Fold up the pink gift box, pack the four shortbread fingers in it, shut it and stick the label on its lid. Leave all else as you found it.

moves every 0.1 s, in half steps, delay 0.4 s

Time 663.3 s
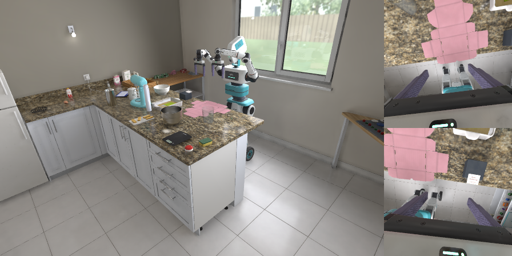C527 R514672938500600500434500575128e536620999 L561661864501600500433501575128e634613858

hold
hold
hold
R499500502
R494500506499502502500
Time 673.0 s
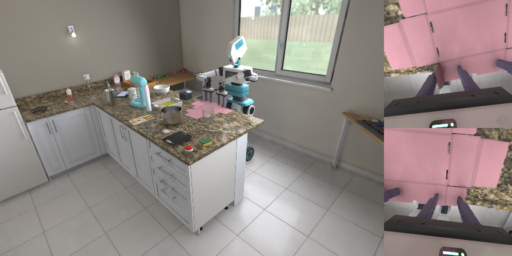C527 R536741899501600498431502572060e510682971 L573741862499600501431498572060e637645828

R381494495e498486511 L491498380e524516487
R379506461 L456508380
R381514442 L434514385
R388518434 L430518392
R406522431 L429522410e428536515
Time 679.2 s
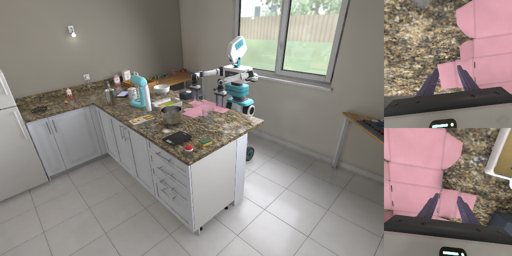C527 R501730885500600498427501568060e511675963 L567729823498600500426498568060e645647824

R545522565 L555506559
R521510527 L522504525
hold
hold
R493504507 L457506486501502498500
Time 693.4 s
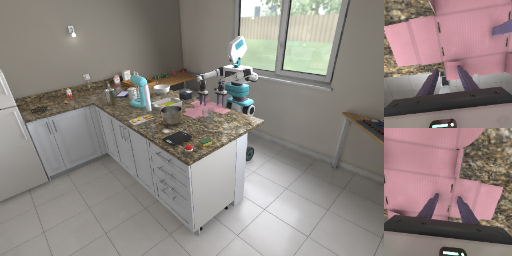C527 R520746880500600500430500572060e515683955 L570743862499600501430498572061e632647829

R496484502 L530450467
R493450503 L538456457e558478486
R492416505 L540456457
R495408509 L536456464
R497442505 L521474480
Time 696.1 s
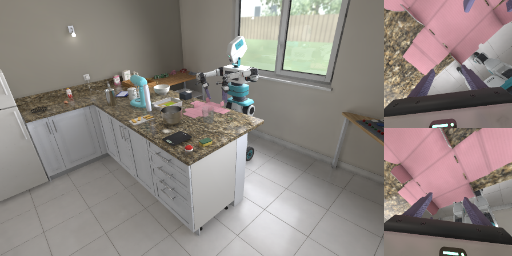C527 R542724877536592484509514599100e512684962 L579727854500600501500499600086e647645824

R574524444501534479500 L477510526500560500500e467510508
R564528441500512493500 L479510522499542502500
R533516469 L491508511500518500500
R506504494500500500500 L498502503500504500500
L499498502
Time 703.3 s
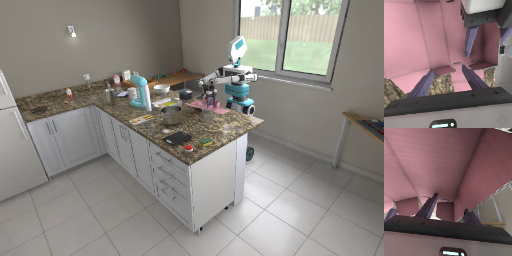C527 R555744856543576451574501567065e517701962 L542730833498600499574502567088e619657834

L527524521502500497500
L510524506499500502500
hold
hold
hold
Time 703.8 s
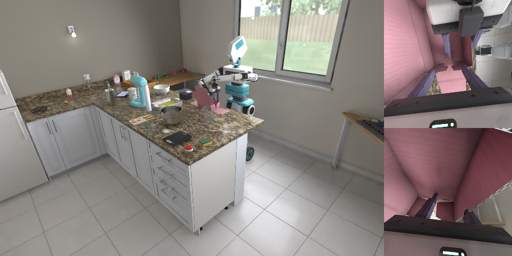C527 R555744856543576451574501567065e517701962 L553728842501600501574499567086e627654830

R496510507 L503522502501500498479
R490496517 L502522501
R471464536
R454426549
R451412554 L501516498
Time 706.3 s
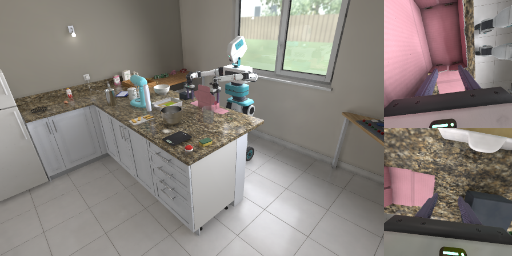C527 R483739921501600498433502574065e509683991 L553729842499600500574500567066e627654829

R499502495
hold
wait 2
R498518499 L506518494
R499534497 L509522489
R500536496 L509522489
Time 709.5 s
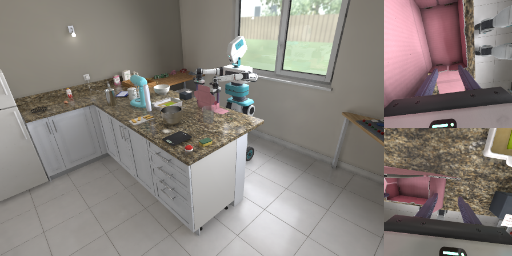C527 R514716886500600499433501575065e513667959 L553729842500600500574500567065e627654830

R510560483503498499500
R502556492
R496558500502500501500
R492554505
R489542510
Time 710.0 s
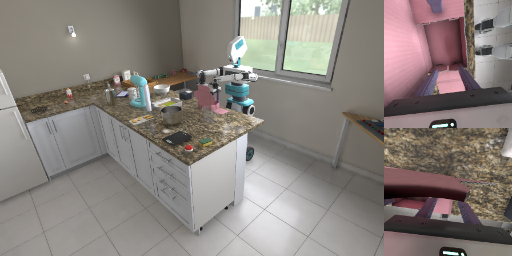C527 R521728878500600499433501574065e515672952 L553729842499600500574501567066e627654830

R486532512
R486520512
R487510511
hold
hold
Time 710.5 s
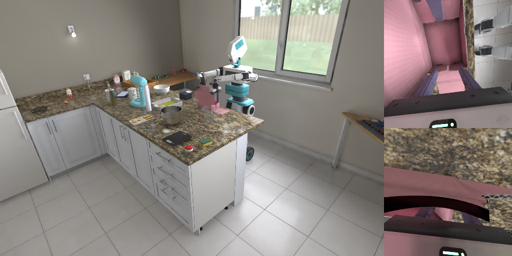C527 R519739880500600499433501574066e514678955 L553729842500600500574500567067e627654830

hold
R496500500506500506460
R495500501511500509460
R496500500509500508460
hold
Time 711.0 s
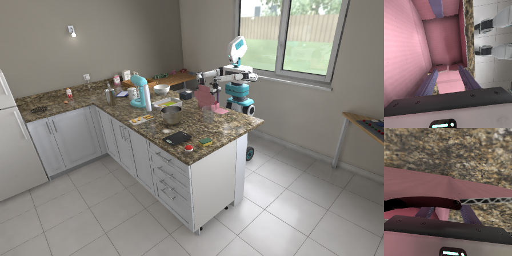C527 R518740881500600499433500574066e514678956 L553729842500600500574500567067e627654830

R497502501502500501463
hold
hold
hold
R499504497502500501500
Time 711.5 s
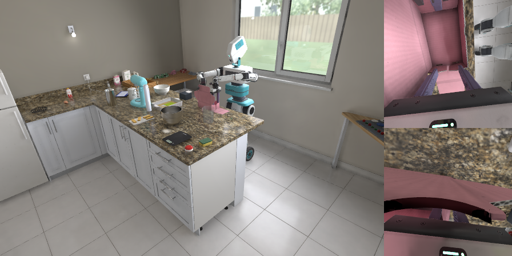C527 R517740882495600505433493574012e515677953 L553729843500600500574500567067e627654830

hold
hold
L493522507500500500460
L487518513500500500460
L487504518500500500460
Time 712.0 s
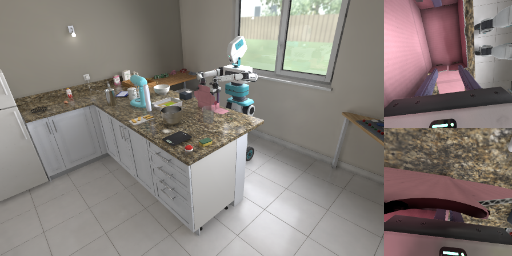C527 R517740882496600504433494574010e515677953 L553729843500600500574500567066e627654830

L492488516501492503500
L507460519508462514460e537472485
L521444527516430524475e574462470
R502502501 L517458527522414525500e578476468
L501480522528414524500e569494472
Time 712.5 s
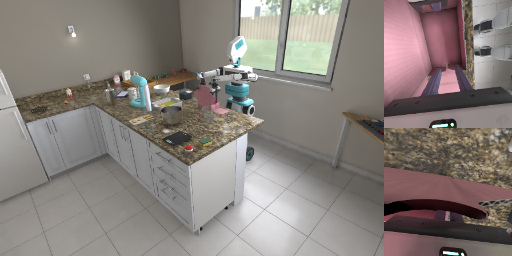C527 R517740881496600504433495574010e515677954 L551728846500600500573500568026e625653831

L490490520534416521500e560506475
L488492520540420519500e555508479
L485492524542424519500e550508484
L482492526545428518500
L480492530549432516500
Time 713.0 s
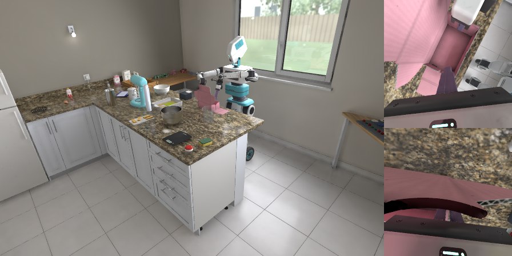C527 R517740881496600504433495574010e515677954 L553719852473596511508491599000e644648824

L477494530550438514500
L475494534553444513500
L473494537554448514500e515510495
L469494540552456515500
L464496544547464515500
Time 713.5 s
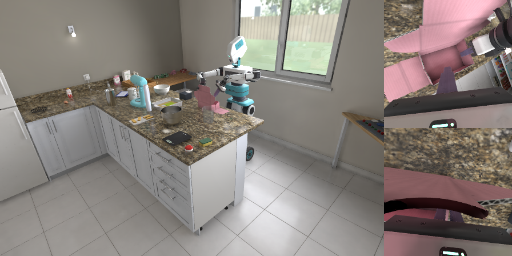C527 R517740881496600504433495574010e515677954 L548716860446581523453449572000e655652820

L453508554530480509500
L445520563
L441526567
L443528563
L452526552e431526521
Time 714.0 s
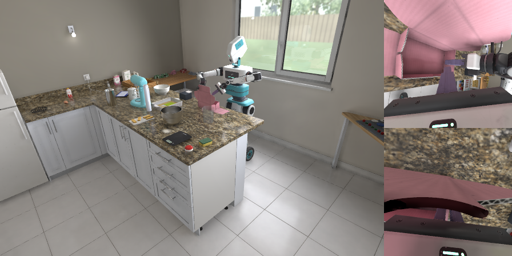C527 R517740881496600504433495574010e515677954 L539716871428562530443422525000e652654820

L461524542e446524519
R499508502 L478526521e468528511
R499514502 L494528506e491526499
R499522502 L501528498e497524498
R500530500 L501536498e497524498
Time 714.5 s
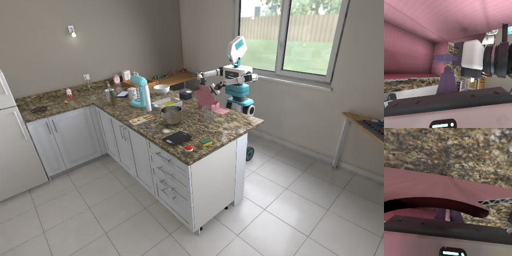C527 R517740881496600504433495574010e515677954 L524723887428562531443422524000e632659825

R500534500 L500542500e497524498
R500534500 L500548500e493526500
R500530500 Le492518502
R500524500 L500544500
R500508500 L498526499
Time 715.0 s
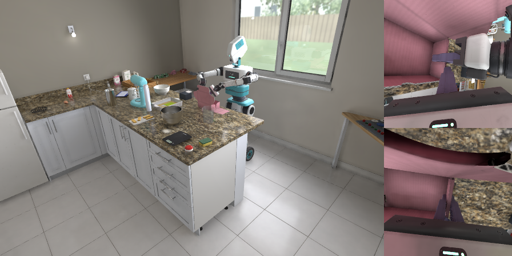C527 R517742881496600503433495574012e514678954 L524725888425559530446420524000e631664825

R499496502 L500508500
R499492502 L500504500
hold
hold
R500496500 L500510500
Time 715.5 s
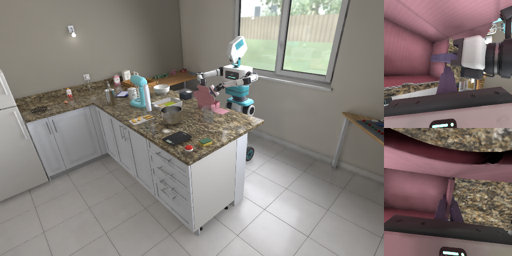C527 R517743881496600503433495574011e514679954 L524725888426560531445420524000e632663825

L502508497501500498540e499494502
L516494482501500498540
L534478464499500497540
L549466446498500499540
L556462438500500500540e579456482
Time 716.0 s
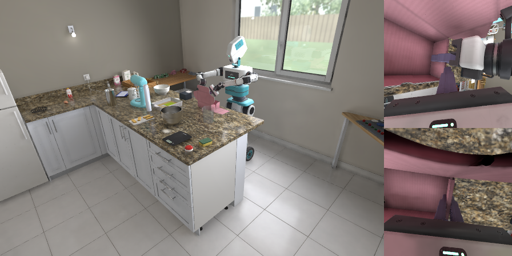C527 R517742881496600503433495574010e514678954 L523725888427561531444421524000e631662825

L559468433500500500540
L558474428498500496523
R498510508499500497500 L554478411490502489500e581514482
R497512510491498495500 L559494400484508481500
R495506504489496495500 L567510402480514471500
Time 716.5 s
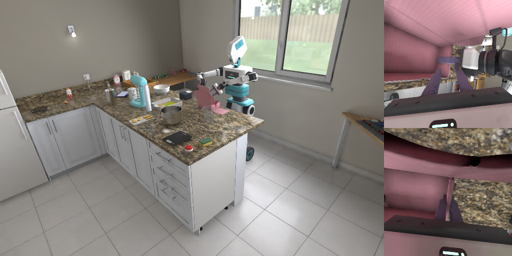C527 R517741881496600504433495574009e515677953 L537718876428562531443421524064e648653821

R497500501494498499500 L573512399478518468500
L580512392475520464500e521492501
L583514387474520463500e507482504
L583516387472520462500e497480505
L583520387472520462500e492484505
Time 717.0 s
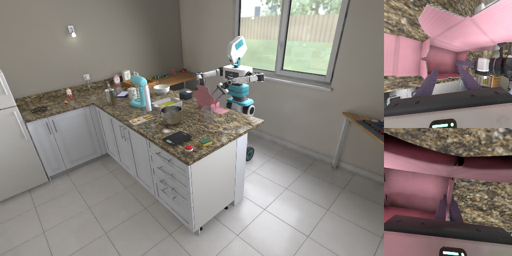C527 R517742882500600500433500574009e513679957 L554717851445579527433439542067e664656818

L579532389474520463500e485492502
L573552395475518464500e481502500
L566572407479516469500e480512497
L552584426482512475500e482520496
L535572451486508484500e486518496
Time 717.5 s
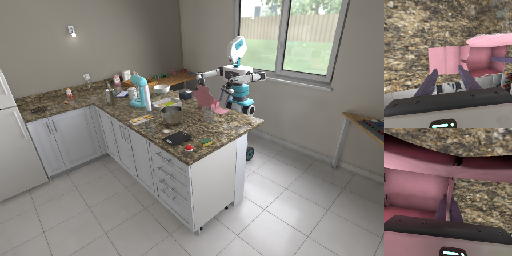C527 R517742882499600500433500574009e513679957 L576722821479597513428476565067e665653818

L515536479493504493500
L503508495
hold
hold
hold
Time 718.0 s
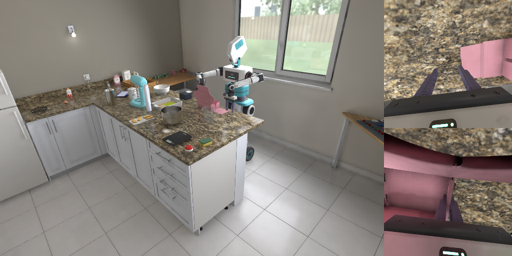C527 R517742882499600500433499574009e513679957 L588739804499600502433498574067e661657818

hold
R502496501
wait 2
R499500502
hold
R500500500498500499500 L500502500
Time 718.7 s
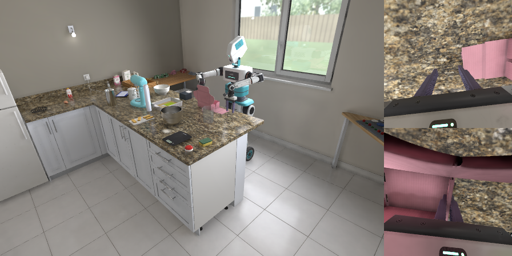C527 R517742882499600500433500574009e513679957 L588739804499600501433498574067e661657818

R500500500494500494500 L497516501
R499500502489500491500 L494530499500502500500
R498500503491500492500 L493532500
R500500500 L492526505
L492514509
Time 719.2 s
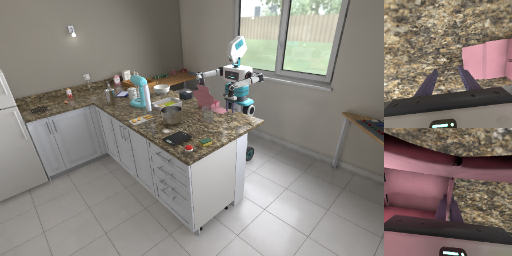C527 R517742882502600497433503574009e513679958 L588741804499600501433498574067e661657818

L490504513
L489492514
L491480511
R501498498503500502500 L487460513
R502498497504500505500 L483446520
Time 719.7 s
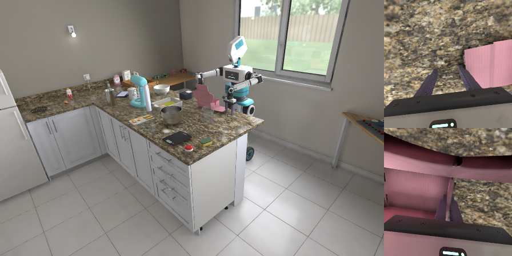C527 R517742882504600494433507574009e512680961 L585746806499600501433498575067e658660817

R505498496504500505500 L476438528e484464511
R505498496504500505500 L469436535e476464513
L461438544
R502498497502500501500 L457444551
L450450559
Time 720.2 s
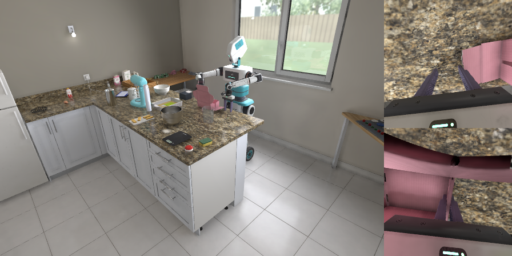C527 R517742882501600498433502574009e513679959 L582735810499600501433498574066e656655819

L443458566
L437466572e435476530
L433470576e431476536
L438480570e437486534
R501498498498500499500 L447494559e445494529
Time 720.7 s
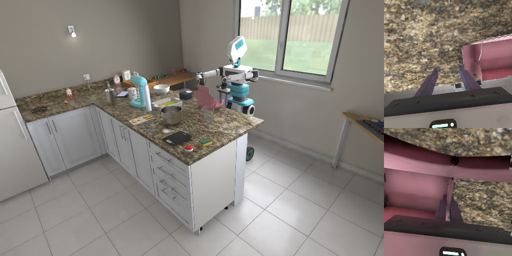C527 R517742882499600501433499574009e513679957 L569720824498600501433498574066e646648823

R500500500 L459512548
L466528540
L471544532
L477556526
L487558513500500500500
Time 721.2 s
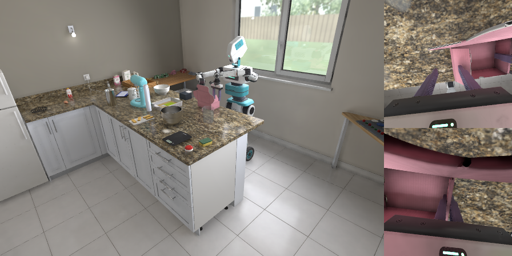C527 R517742882500600500433500574009e513679957 L554717841499600501433499574066e630645831

L497556505498502499500e484518504
L501552498498500499500
L505546496498500499500
L509540489
L511532486
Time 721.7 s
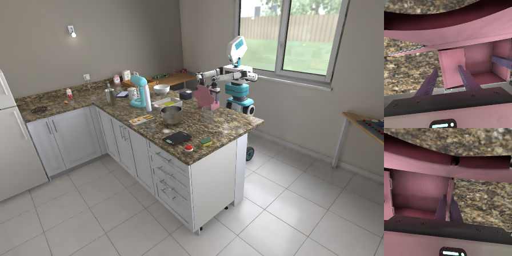C527 R517742882499600500433499574009e513679957 L550731846499600500434499575067e623651833

L511518486
L512508488
L507502493
hold
R497500501 L501500498
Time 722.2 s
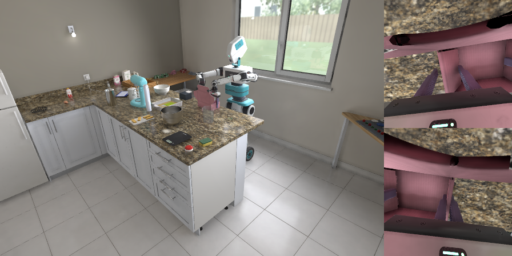C527 R517742882499600500433499574009e513679956 L552740844500600500434500575067e624655831

hold
hold
hold
R500500500498500499517 L501500498494500494460
L502498497490500489460
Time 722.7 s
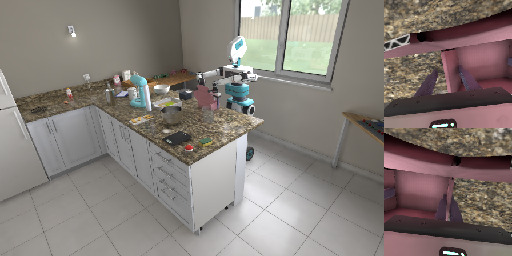C527 R517742882499600500433499574009e513679957 L552740843500600500434500575067e625655831

L501498498491500492460
R500498500500500500500
L503500499500500500462
R500494500502500501500
R501466503506500506500 L500502500
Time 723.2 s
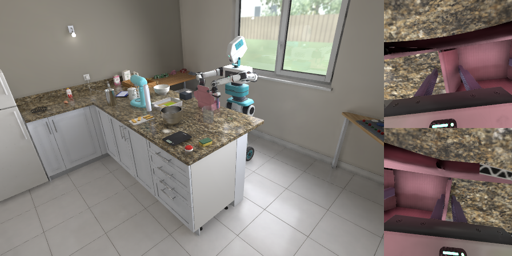C527 R517742882500600499433500574027e513679957 L552740843505600495434507575046e621654833

R501432503509502508500
R501410503507502507500
R501410503e507442488
R502442501
R500480500
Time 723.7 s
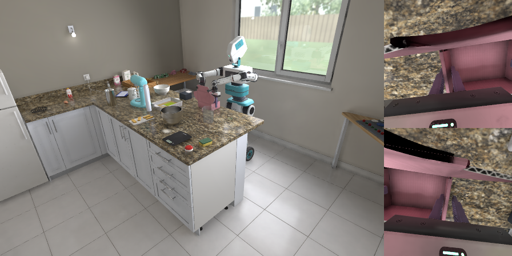C527 R517734882496600503434495575026e514674954 L552739842502600497433504575016e623654832

R498500499501500498500
hold
hold
hold
hold
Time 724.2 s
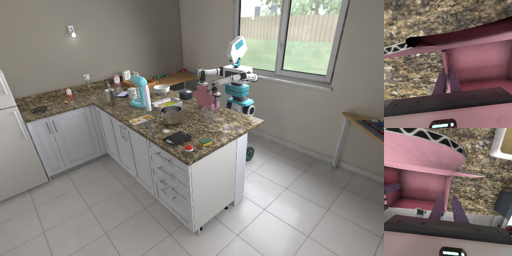C527 R517721882495600505434493575026e515666953 L553740843503600496433505574011e622654833

R508500495480508490474
R515498491461518479500
R523492489455522475500
R533490480455520475500
R542490474455520475500
R545488472454520472500
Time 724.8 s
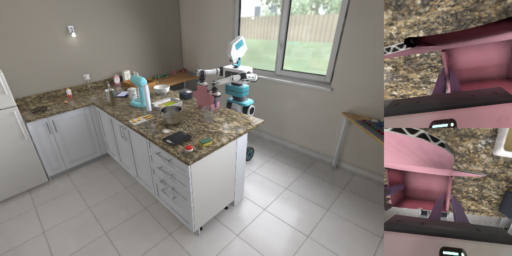C527 R519721881502600491439508579026e512669961 L553740842503600496433505574011e622654833

R552486468454520472500
R557486464455522475500
R564484460455522475500
R567484456456518476500
R565500448472510485500
